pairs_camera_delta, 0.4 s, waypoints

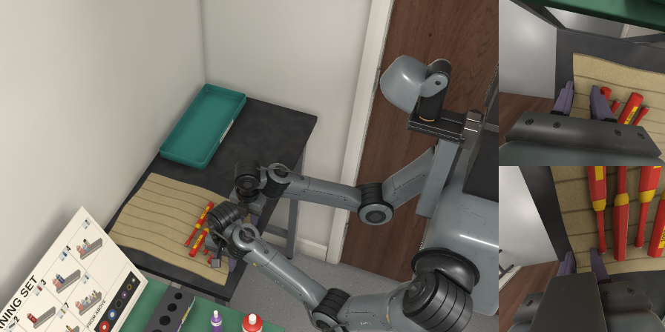R -5 162 1791, -1 67 74, -92 -30 26, 31. L -67 270 1693, -1 67 74, -92 -30 26, 33. Base. Camera 2292, 0 -67 -74

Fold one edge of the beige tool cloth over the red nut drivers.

R: position x=+2 y=+2 z=+1 rotation rx=-0.1 ry=+0.2 rz=-0.2 grip=-8 | L: position x=+2 y=+2 z=+2 rotation rx=-0.2 ry=+0.4 rz=-0.3 grip=-8 | base forward=+0 left=+0 turn_left=+0.0
